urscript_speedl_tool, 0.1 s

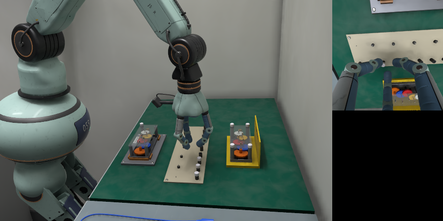R 36 409 754, -1 100 0, 70 0 72, 24, tips 0 -20 146, 17 10 147, -17 10 147. Base. Camera 475, -3 38 92, 100 8 0

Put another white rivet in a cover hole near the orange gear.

speedl(in_tool([-0.055, -0.002, 0.055, 0.00, 0.00, 0.00]), a=5)
rq_move(212)
set_thumb([0.000, 0.000, 0.000])
set_index([0.000, 0.000, 0.000])
set_middle([0.000, 0.000, 0.000])
set_base([0.000, 0.000, 0.00])
